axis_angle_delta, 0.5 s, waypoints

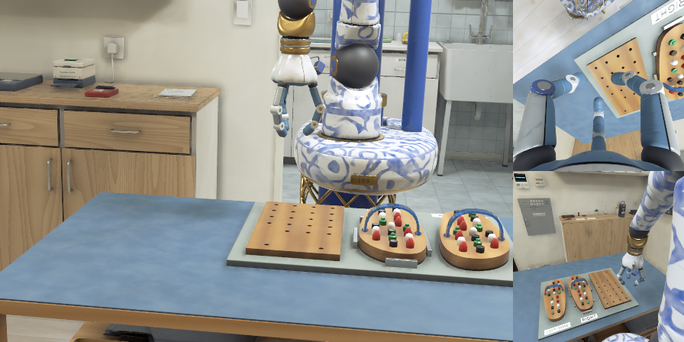R 381 -115 979, 1 0 -100, 86 51 1, 45, tips 0 -31 147, 27 15 146, -26 15 147. Base. Camera 1938 19 1269, -96 -13 -24, -14 99 3

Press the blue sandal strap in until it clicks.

done
